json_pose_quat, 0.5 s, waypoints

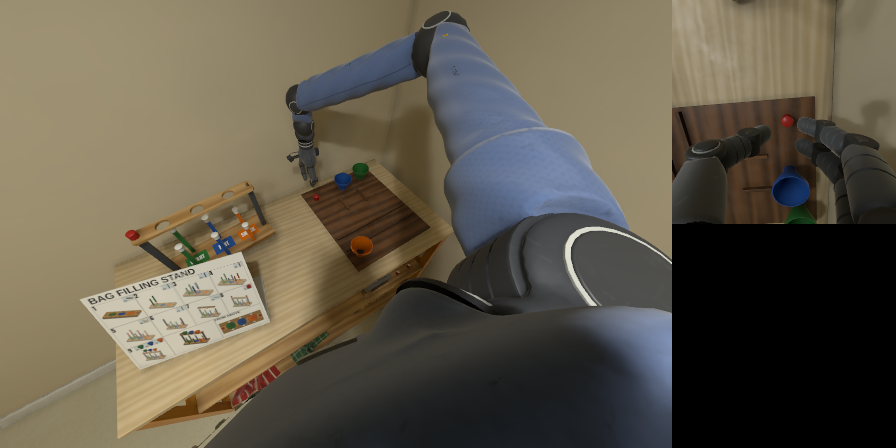R 853 -352 158, 0 1 -100, 99 -13 0, 32, tips 0 -28 176, 15 26 178, -15 26 178. Base. Head -31 53. Camera 122 -46 863, 51 -31 -80, -52 -85 0
{"arm": {"position": [0.853, -0.352, 0.158], "rotation": [0.003, -0.751, -0.661, -0.001], "gripper": 0.032, "thumb": [0.000, -0.028, 0.176], "index": [0.015, 0.026, 0.178], "middle": [-0.015, 0.026, 0.178]}, "base": [0.000, 0.000, 0.000], "head": [-0.548, 0.923]}

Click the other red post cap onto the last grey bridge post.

{"arm": {"position": [0.855, -0.376, 0.066], "rotation": [0.000, -0.776, -0.631, -0.003], "gripper": 0.031, "thumb": [0.000, -0.027, 0.176]}}
